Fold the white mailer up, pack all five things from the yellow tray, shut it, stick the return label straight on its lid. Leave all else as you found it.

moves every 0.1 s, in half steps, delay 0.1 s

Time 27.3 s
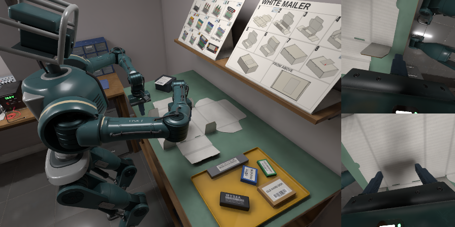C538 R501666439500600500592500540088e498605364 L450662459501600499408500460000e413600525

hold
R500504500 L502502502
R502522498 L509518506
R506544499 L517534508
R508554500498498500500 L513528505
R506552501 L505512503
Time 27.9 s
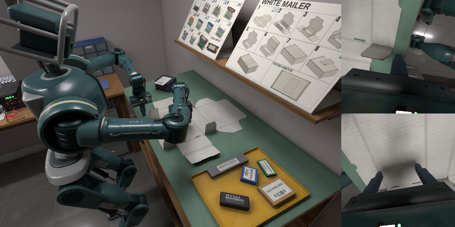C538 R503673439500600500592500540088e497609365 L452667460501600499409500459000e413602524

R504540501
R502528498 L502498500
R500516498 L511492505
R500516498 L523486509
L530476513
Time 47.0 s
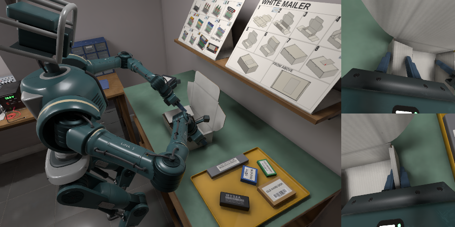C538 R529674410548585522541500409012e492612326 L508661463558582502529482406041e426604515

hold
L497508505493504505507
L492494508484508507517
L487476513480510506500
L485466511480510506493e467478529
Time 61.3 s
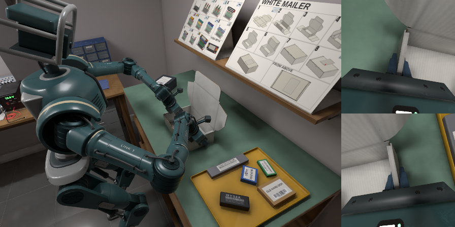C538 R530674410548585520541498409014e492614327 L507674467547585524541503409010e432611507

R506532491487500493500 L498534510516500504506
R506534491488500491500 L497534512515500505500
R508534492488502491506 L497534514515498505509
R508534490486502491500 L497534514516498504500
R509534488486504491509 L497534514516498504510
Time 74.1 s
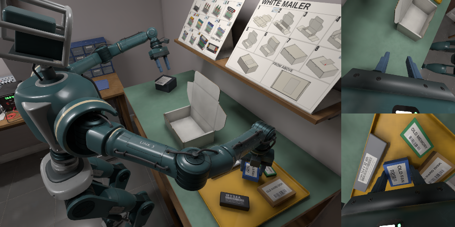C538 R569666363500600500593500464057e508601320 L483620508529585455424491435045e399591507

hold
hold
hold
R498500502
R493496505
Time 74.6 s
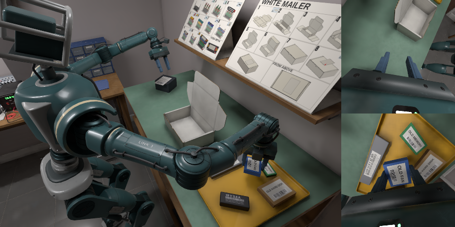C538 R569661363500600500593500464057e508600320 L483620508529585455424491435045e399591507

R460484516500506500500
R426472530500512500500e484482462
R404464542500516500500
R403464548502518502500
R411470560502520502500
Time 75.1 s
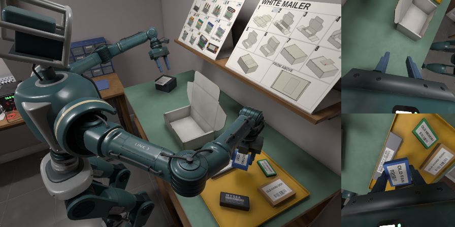C538 R554655370501600500590499456057e504597312 L483620508529585455424491435045e399591507

R418478572500522502500
R429484587500524502500
R440490595500524502500
R449496601502524502500e530504568
R456498605502524502500e528500574
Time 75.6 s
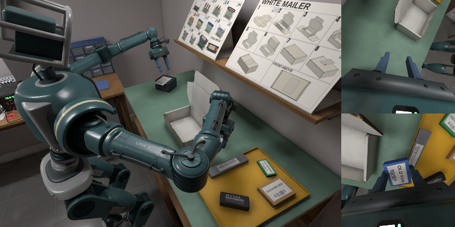C538 R535651390500600499579499438057e509598322 L483620508529585455424491435045e399591507

R460498606500524500500
R460500606500524500500
R460502606500524500500
R460502604500524500500
R460500604500524500500
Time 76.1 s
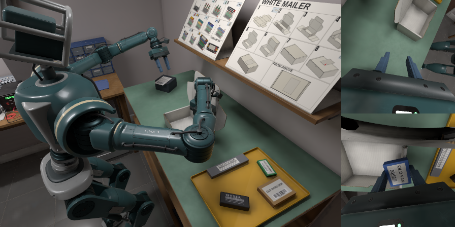C538 R524651418500600499563500423057e514600346 L483620508529585455424491435045e399591507

R460500606502524500500e498500600
R460500606502524500500e492494601
R461504600500524498500
R469522581500518498500
R479546557502512500500
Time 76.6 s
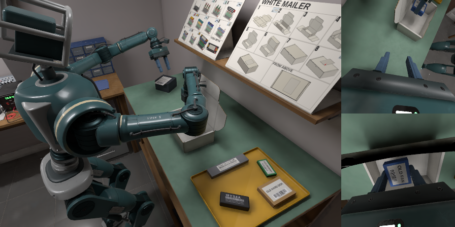C538 R513651445500600499545499411057e511600371 L483620508529585455424491435045e399591507

R490566526502508500500
R498574508
R500576500
R500574500
R500560498
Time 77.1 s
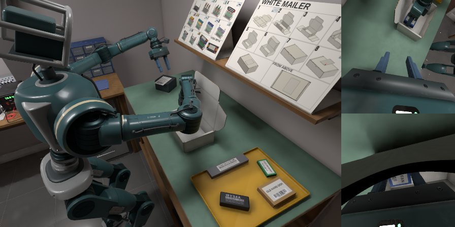C538 R511669450500600500541500409057e508610375 L483620508529585455424491435045e399591507

R500542498
R500522500
hold
hold
hold
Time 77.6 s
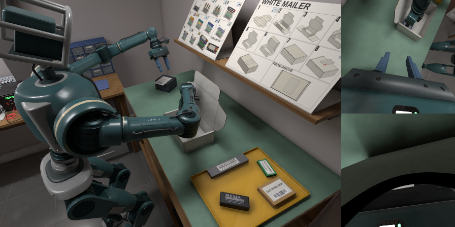C538 R511676450500600500541500409057e508612375 L483620508529585455424491435045e399591507

R500504500500498500514
R500504500500498500513
hold
hold
R500478500
R500442500e509468496
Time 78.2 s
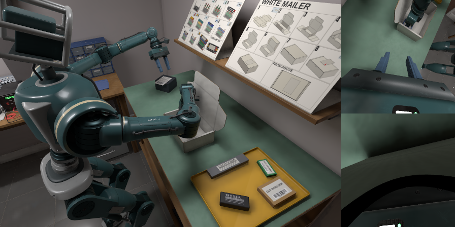C538 R511677450500600500542500409070e508612375 L483620508529585455424491435045e399591507

R500414500e512456494
R500406500e509456496
R505416485500500502503e511460486
R515432460
R526456430500500500493
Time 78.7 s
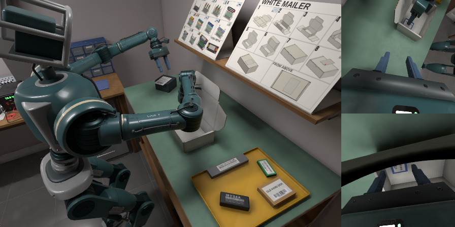C538 R513655446500600500542500409073e511602371 L483620508529585455424491435045e399591507

R535478409
R540492396500500502494
R540498394
R540498394
R540498394e493486402
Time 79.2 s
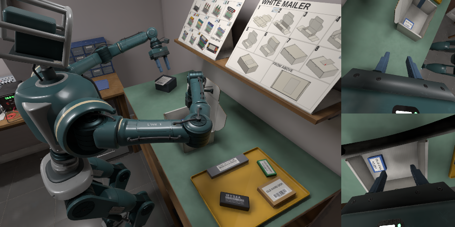C538 R522651423500600500542500409064e514601346 L483620508529585455424491435045e399591507

R540496394500500500496e487484403
R540496394
R540496396
R540498396
R544500397498500500495
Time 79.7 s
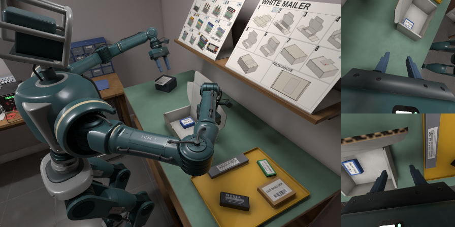C538 R533650393500600501542501409060e509598322 L483620508529585455424491435045e399591507

R549504398
R560518415
R574540443
R564542471
R533524489
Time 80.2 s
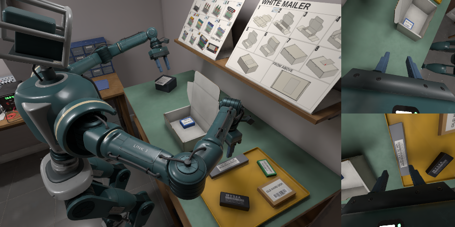C538 R548656375499600500542500409055e505599314 L483620508529585455424491435045e399591507

hold
hold
hold
hold
R500530500
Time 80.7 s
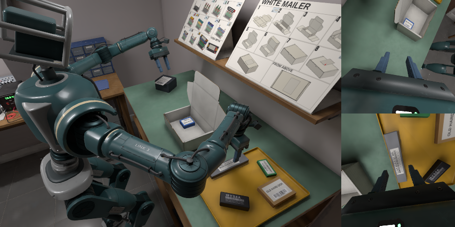C538 R550657375500600500542500409055e505599315 L483620508529585455424491435045e399591507

R498560500e500508502
R498572498
R500560498
R500546500
R500532498500500498500
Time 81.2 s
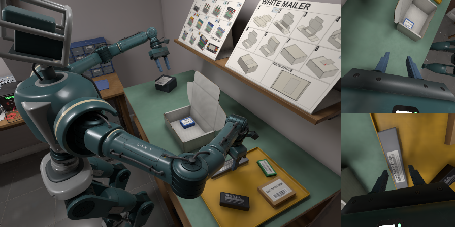C538 R550672374499600500542500409055e506602316 L483620508529585455424491435045e399591507

R504518491
R506506483
R509500479
R508500481
R505508489
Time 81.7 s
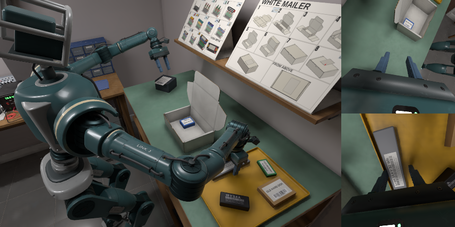C538 R551674371500600500542500409055e505602314 L483620508529585455424491435045e399591507

R501514496
R500512498
hold
hold
R500500500500500500477
hold
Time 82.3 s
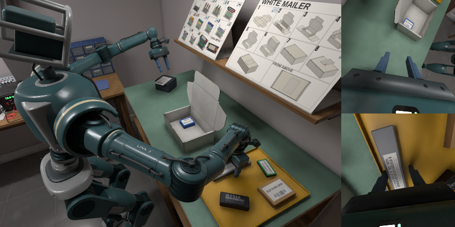C538 R552676370500600500542500409051e505603314 L483620508529585455424491435045e399591507

hold
hold
hold
hold
R500498500
R500480500
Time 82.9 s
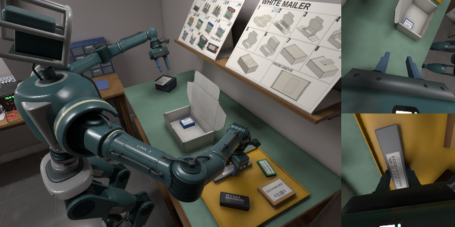C538 R552676370500600500542500409041e505603314 L483620508529585455424491435045e399591507

R500456500
R500428502
R500420502
R500444500
R500478500
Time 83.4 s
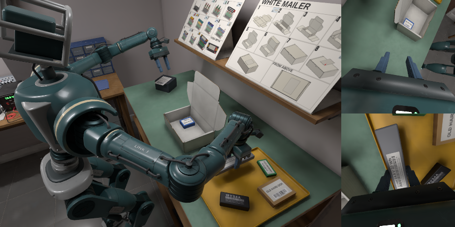C538 R552661370500600500542500409041e504599312 L483620508529585455424491435045e399591507

hold
hold
R463480502500484500500
R425464504500468500500
R408456506500460500500
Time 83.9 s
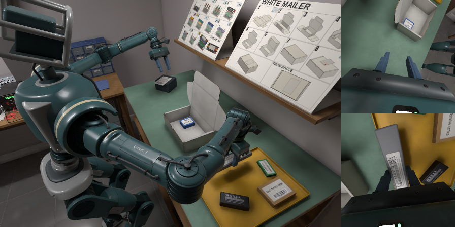C538 R544658370501600500552499414041e502598308 L483620508529585455424491435045e399591507

R413460513500458502500
R426470527500458502500
R438478537500460502500
R450486550500460500500
R460492559502460500500e523500534
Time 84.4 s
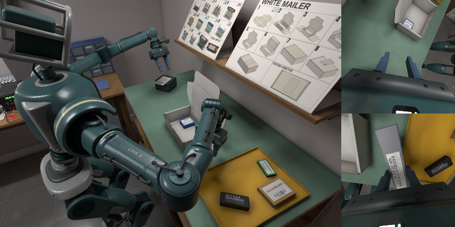C538 R526651378500600500579499439041e501597307 L483620508529585455424491435045e399591507

R465496566500460500500e529500545
R468496569500460500500
R470498569500460500500
R472500570502460500500
R470500569502460500500
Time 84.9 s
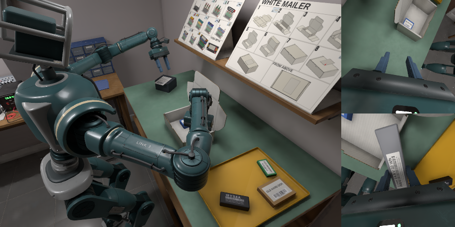C538 R518651395500600500596500471041e508598321 L483620508529585455424491435045e399591507

R470500569500460500500
R470498569500460500500
R470498569500460500500
R470498569500460500500
R470500569500460500500e511496568
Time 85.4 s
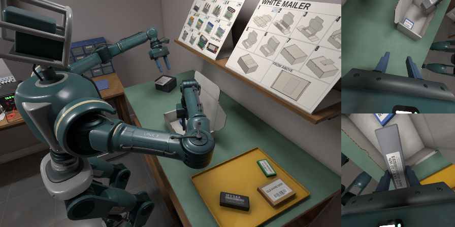C538 R510651413500600500600500507041e513600338 L483620508529585455424491435045e399591507

R470500569502460500500
R473502568502462498500
R474518560500466498500
R479538549500472500500
R488560528500482500500
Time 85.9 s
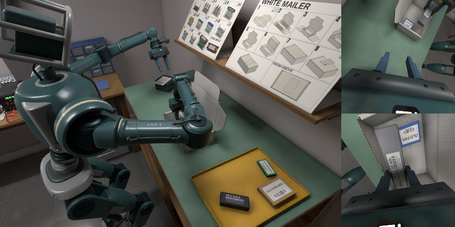C538 R503655429500600500592500539041e514602355 L483620508529585455424491435045e399591507

R496572509
R500578500
R500576498
R500562498
R500544500
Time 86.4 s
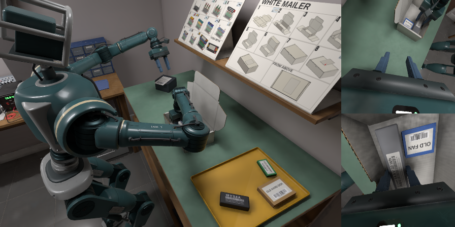C538 R502674430500600500591500542041e512611356 L483620508529585455424491435045e399591507

R500522500
R500506500
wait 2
R500502500500500500515
R500502500500500500513
hold
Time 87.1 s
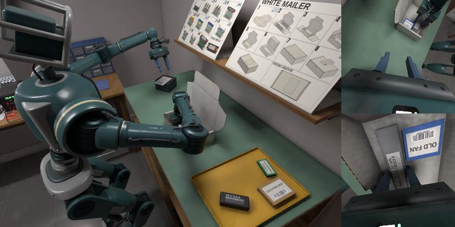C538 R502676431500600500591500542046e512612357 L483620508529585455424491435045e399591507

hold
R500480500
R500442500e507470495
R500412500e509458496
R500402500e509454498
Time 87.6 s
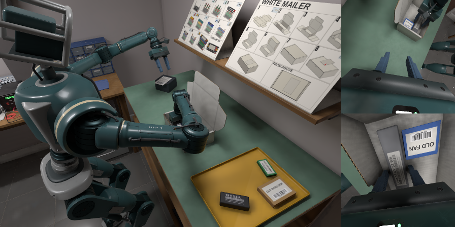C538 R502669431500600500591500542054e513607356 L483620508529585455424491435045e399591507

R509416486500508500503
R527434461502520500500
R543458436502530500506
R552480422502536498500
R556494416504538499504
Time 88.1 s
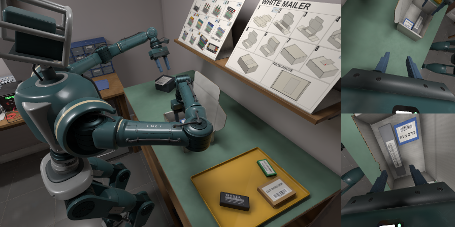C538 R509652421501600501596499527061e514600343 L483620508529585455424491435045e399591507

R558498415504540499500
R558496415502540498504
R558496415502540498500e477488421
R558498415502540498504e474482424
R558496415504540499500
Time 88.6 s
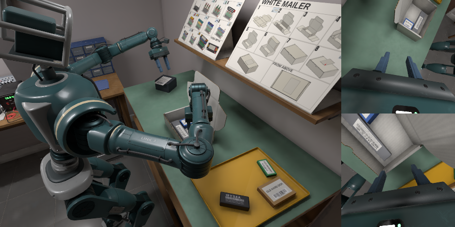C538 R526651397503600504599497487073e508598321 L483620508529585455424491435045e399591507

R560496417504540499504
R564500418502540498500
R569502419502540498504
R575504421504540499500
R581506424504540499503
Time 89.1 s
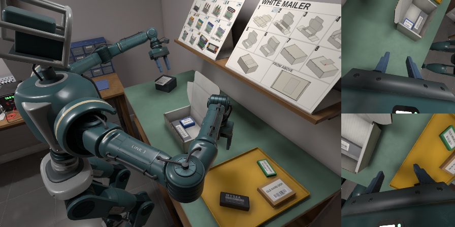C538 R543651376506600506588498453081e501596308 L483620508529585455424491435045e399591507

R588508428502540498500
R593512433503540497504
R596516436503538497500
R598516436502538498504
R598516438502538498500
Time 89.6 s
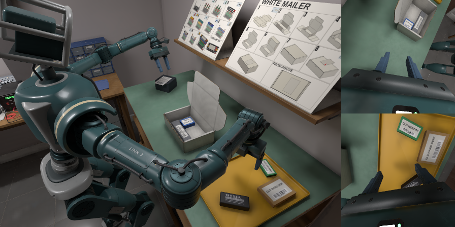C538 R565653360509599507569499427091e502598309 L483620508529585455424491435045e399591507

R596516439503538497504e525502543
R593514441503536497500
R580508452503530497500
R543508475500516498500
R514502493
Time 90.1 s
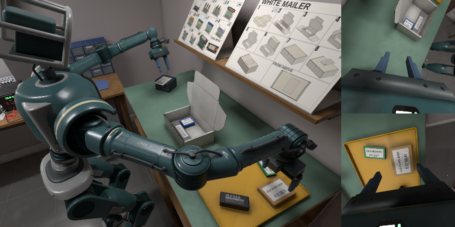C538 R587657346512599507543501410096e509599322 L483620508529585455425491435045e399591507

hold
hold
hold
R498526502500500500503
R493548503
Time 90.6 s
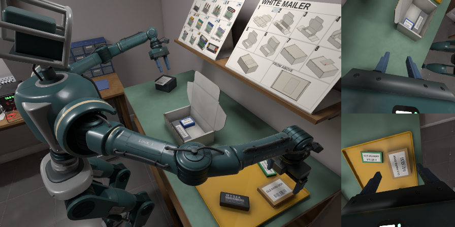C538 R588658345513599506543500410099e509600322 L483620508529585455424491435045e399591507

R493558503500500500496
R496552501
R498546502
R500542500
R500536500
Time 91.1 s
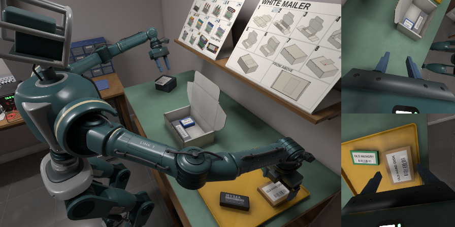C538 R587672346512599506543500410095e508605323 L483620508529585455424491435045e399591507

R500528500
R500514500
R500504500
hold
R500500500500500500474
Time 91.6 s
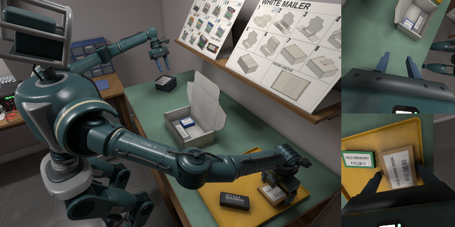C538 R587676346512599506543500410095e508606324 L483620508529585455424491435045e399591507

hold
R500500500
hold
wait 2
R500496500
R500478500
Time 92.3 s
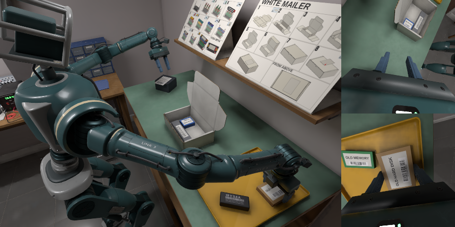C538 R587676346512599506543500410077e508606324 L483620508529585455424491435045e399591507

R500456500
R500432500
R500422500
R500444500
hold
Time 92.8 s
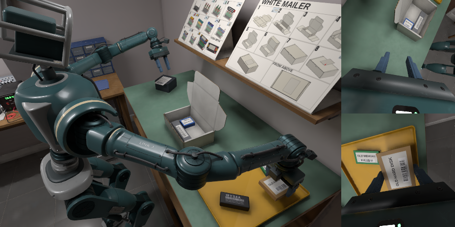C538 R587661346513599506543500410077e508601321 L483620508529585455424491435045e399591507

hold
hold
R464490525e487490466
R427482549e471482438
R406478561e469484438
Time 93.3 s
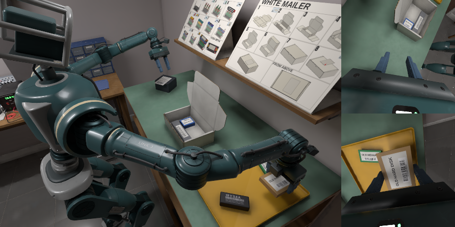C538 R582660349513599506543500410077e505599314 L483620508529585455424491435045e399591507

R404480562e476484454
R404480564e477488464
R406478563
R407478565
R410480570502502502500
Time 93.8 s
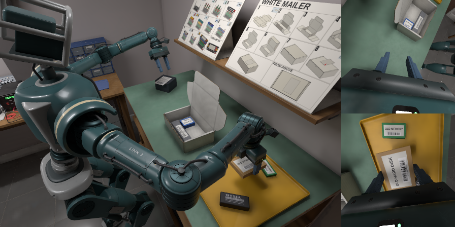C538 R558654365514599506543499410077e500596305 L483620508529585455424491435045e399591507

R415484577
R420486584500500502500
R428490591
R435494596e533506555
R441498599e535506565
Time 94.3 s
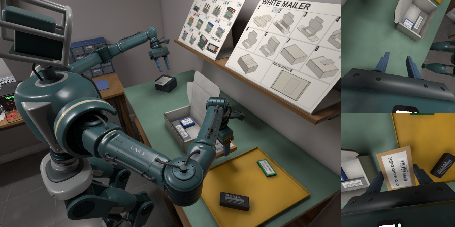C538 R535651388513599506542500409077e505598313 L483620508529585455424491435045e399591507

R446498603e536508578
R448500603e534510587
R448500603e529510591
R448500603e523508597
R451500602
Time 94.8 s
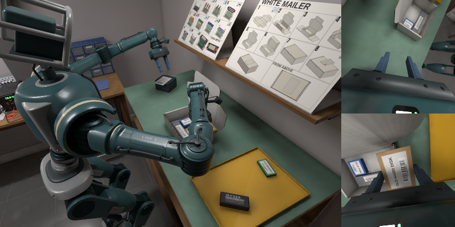C538 R523651412513599506542500409077e513600336 L483620508529585455424491435045e399591507

R450500604
R448500603
R449500601
R451504598500502500500e489500602
R466530570
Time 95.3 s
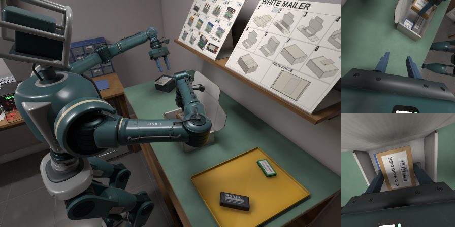C538 R509651438513599506542500409077e513602364 L483620508529585455424491435045e399591507

R481558539
R493574513
R498576502
R500562500
R500544500
